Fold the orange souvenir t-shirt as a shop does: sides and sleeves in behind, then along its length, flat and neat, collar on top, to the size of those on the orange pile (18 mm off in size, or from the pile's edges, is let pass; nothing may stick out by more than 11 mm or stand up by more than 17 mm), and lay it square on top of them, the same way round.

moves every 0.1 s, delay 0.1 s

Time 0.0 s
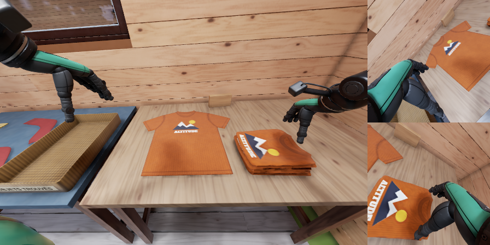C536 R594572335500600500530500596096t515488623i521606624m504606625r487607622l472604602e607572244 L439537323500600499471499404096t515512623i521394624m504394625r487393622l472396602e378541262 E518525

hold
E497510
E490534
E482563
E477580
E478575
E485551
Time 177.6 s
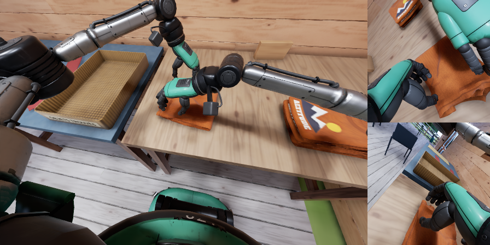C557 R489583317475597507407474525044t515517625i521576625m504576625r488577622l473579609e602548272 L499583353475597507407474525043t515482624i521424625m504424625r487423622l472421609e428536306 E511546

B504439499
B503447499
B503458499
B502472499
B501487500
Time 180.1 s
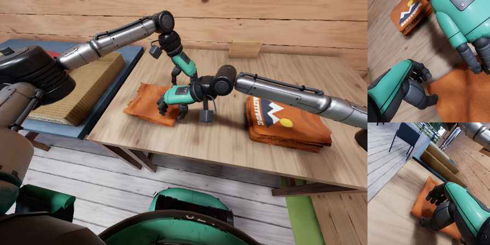C557 R488592318477597506406476525044t515517625i521576625m504576625r488577622l473579609e597552273 L497593353477597506406476525044t515482624i521424625m504424625r487423622l472421609e423541306 E511546

R499515500 L500515499
R500514499 L500514500
R501512500 L500513500
R500510500 L500511500
R500508500 L500509500
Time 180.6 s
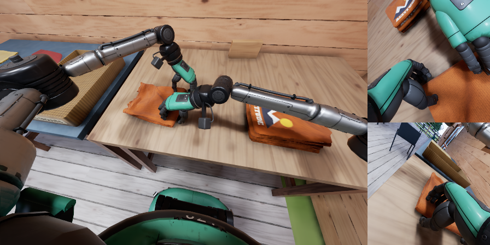C557 R488599318477597506406476525045t515517625i521577625m504577625r488578622l473579609e597555272 L497600353477597506406476525044t515482624i521423625m504424625r487423622l472421609e423544305 E511546

R500506499 L500507500
R500504500 L500504499
hold
hold
Rt501499500
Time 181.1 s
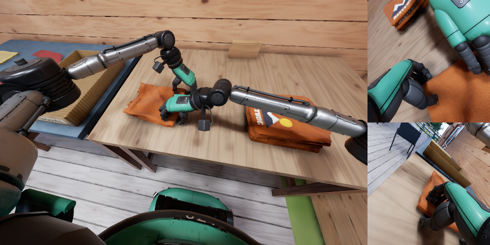C557 R488601318477597506406476525044t515518624i521577625m504577625r488578622l473579609e596556272 L497602353477597506406476525043t515483624i521425625m504424625r487423622l472421609e423545306 E511546

hold
Li501498501
Rt500498500
hold
hold
Li500497500
hold
hold
Li501497501
Rt501498501 Li501496501
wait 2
R499503500500500502500t500499500r500497500l500497500 L498502500i500499500r500503500l501503500
R499502500501500504500t500506499i500497500m500498500r500494500l500495500 L497501500t500494500i500504500m500501500r500506500l501506500
R498502500501500505500t501517497i500491499m500496499 L496501501500500502500t501484497i500509498m500504499
R497503500501500505500t501520496i500490498m500495499 L496501501500500503500t501481496i500511498m500505499l500504500
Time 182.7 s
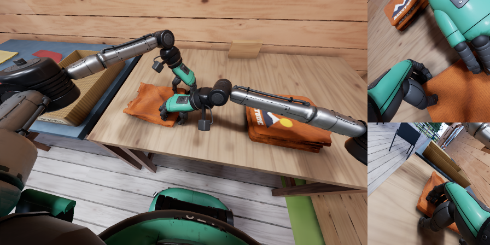C557 R488600318474596507407473525042t515519624i521575625m504576625r488574622l473575609e597557271 L497602353477597506406476525040t515480624i521425625m504424625r487427622l473425609e423545305 E511546

R497501501501500505500t502525493i500486497m500492498r500497500l500497500 L497501501501500504500t502475493i499514497m500508498r500504500l500503500
R498500501502500505500t502523492i500486497m500490499r500496500l500495500e502502497 L498500500501500504500t502477492i499514497m500509498r500504500l500504500e502493502
R498500500502500505500t502518494i500488498m500491499r500495500l500495500 L498499500501500504500t502482494i500512497m500509499r500505500l500505500
R498500500501500503500i499489498m500493499r500494500l500494500 Lt501487495i500510497m500507499r500505500l500506500
R497499500499500499500t501512496i499488497m501493499r500494500l500494500 L498499500500500498500t501487495i500512497m500506499r500506500l500505500
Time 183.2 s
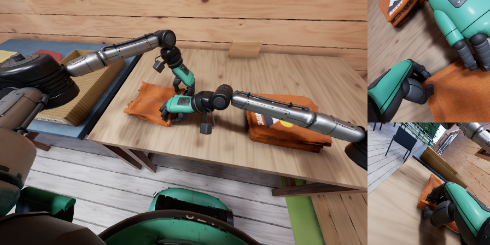C557 R486601318466594509409465524006t517544619i521563624m504566624r488568622l472569609e598559270 L495602354471595508408470524005t517457619i521438623m504435623r487433622l473431609e424542306 E511546

R496497501498500494500t501511496m501493499r500494500l500494500 L496499501499500493500m500506499r500505500l500505500
R496497501497500490500t501509497i500489497r500495500 L495498501497500489500t501488495r500504500
R497497501497500488500t500506499i500490498m500495499r500496500l500496500 L495497501497500488500t501490497i500511498m500504500r500503500l500504500
R498498500498500491500t500502500i500493498m500497499r500496500 L498498501498500491500t500495499i500508498m500503500r500503500
Rt499499501i500495499m500498500l500497500 Lt499499500i500506499m500502500r500503499l500503500
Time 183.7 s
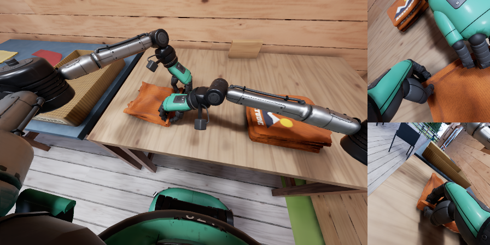C557 R485600319479598505406478525005t517542621i521562625m504563625r488561622l472562609e593554275 L494601354485599505404484525004t517458620i521439625m504438624r487440622l472438609e419545303 E511546

Rt499498501i500496499r500497499 Lt499501501i499505499m500502500r500503499l500503500
Rt499497501i500498500 L500500500t499503501i499504499
Rt499497501i500499500m500499500l500499500 Lt499503501i500502499m500501500
R500500500t499498501r500498500 Lt499503501r500502500
Rt499498501 Lt499503501i500501500
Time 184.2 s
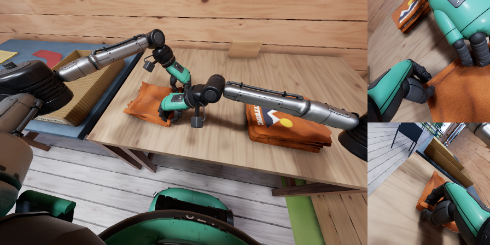C557 R485600319481598505405480525010t516536623i521561625m504561625r488558621l472559609e593554275 L494601354486599504404486525008t516463622i521440625m504439625r487443621l472442609e419545303 E511546

Rl500499500 Lt499503501m500499500
Rt500499500 Li500500501
L501500499t500502501
Lm500500501
hold
Ll500501500
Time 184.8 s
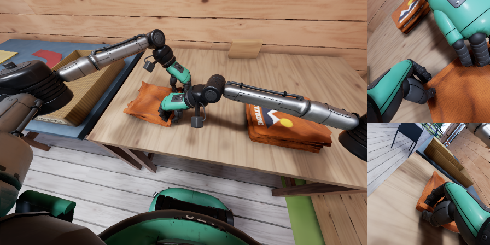C557 R485600319480598505405480525012t515533624i521560625m504561625r488557622l472558609e593554275 L494601354486599504404486525013t515467624i521440626m504438625r487444621l472442609e419545303 E511546

Li500501500m500501500r500501500
hold
Rt501507499i500497500m500498500 Lt500495499i500503499m500502499l500501500
Rt502517494i500491497m500495498 Lt501488497i499507498m500504499
Rt503527489i499486495m500493497 Lt501482494i499510497m500505498
Rt503525489i499486495m500492497r500498500l500499500 Lm500505498r500501500l500501500
Rt503525488i499485494 L499500500t503477490i500513495m500507498r500502500
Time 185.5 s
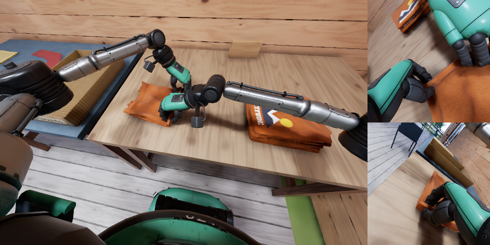C557 R485600319480598505405480525005t516539623i521559625m504560624r487557622l472558609e593554275 L494601354486599504404486525005t515462623i521443625m504441625r487445621l472443609e419545303 E511546

R499499500t503525488i499484494m500492497 Lt504473487i499516493m501508497l500501500
Rt503526487i499483493r500497499l500498500 Lt504472486l500501500
Lt503471486i499516493m501507497l500501500
R500498500m501491496 L500498500i500517493r500501500
R500495500500500499500i500482493 L500495500499500499500m500508497l500501500
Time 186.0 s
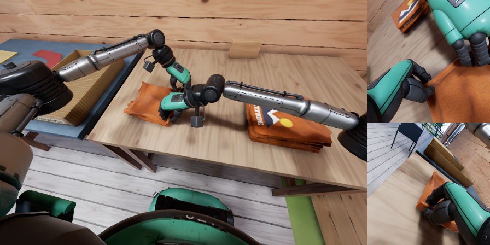C557 R485600319480598505405480525004t515540623i520559625m504559625r487556622l472556609e593554275 L494601354486599504404486525003t515461623i521443625m505443624r487446622l472445609e419545303 E511546

R500491500499500498500 L500490500r500502500l501501500
R500487499499500497500 L499487500499500498500
R499484499499500497500m500492497 L500484500500500497500t503471486i499518493l500501500
R499482500499500496500 L500482500500500496500l500501500
R499481500499500496500t504527487 L500480500499500496500
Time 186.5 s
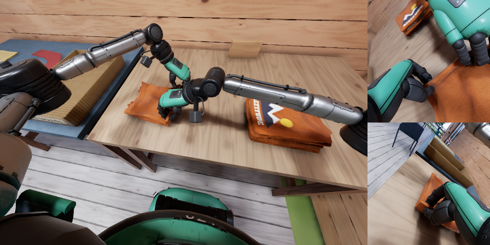C557 R485594318484599504404484525004t515540623i519559625m504558625r487555622l472556609e592550277 L494595354490599503404489525003t516462623i523444625m504443625r487448622l472446609e417544303 E511546

R500480500499501495500 L499480500499500496500t503470486r501501500
R499479500499500495500m500491496r500498500 L499480500499500497500m500509496l500501500
R499479500499500496500i501481493l500499500e494483507 L499480499499501497500
R499481500499500496500 L500481499499501497500t503470485r500502499
R500483500499500496500 L500483499499500497500
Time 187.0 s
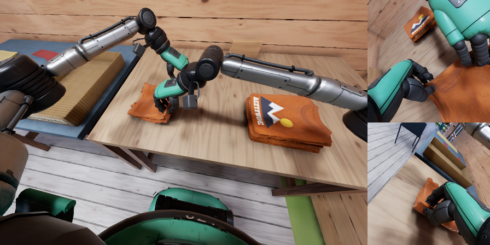C557 R485584319492600502404492525003t516540623i521559625m503558625r487554622l472555609e589542280 L494585354496600502403496526003t516461624i525444626m504443625r488448622l472447609e416542303 E511546

R500485500499500497500t503528486r501498499 L500486500499500497500i495518492e498494500
R500488500499500498500 L499489500499500497500r500501500
R500493500l501499500 L500492500
R500497500500500499500r500498500 Lm501509496
hold
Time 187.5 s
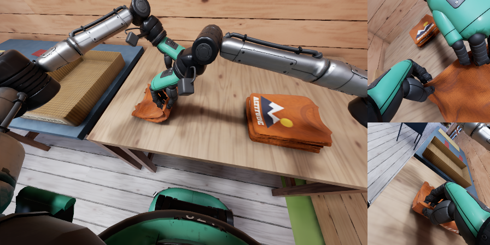C557 R485579319496600501403496525003t517540623i523558626m503558625r488554622l472554609e588539282 L494580354500600500403500526003t515461624i521443626m504443625r487449622l472448609e415540303 E511546

hold
Rr500498499
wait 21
R501503499500500502500
R503507499501500503500
R504509499501500504500
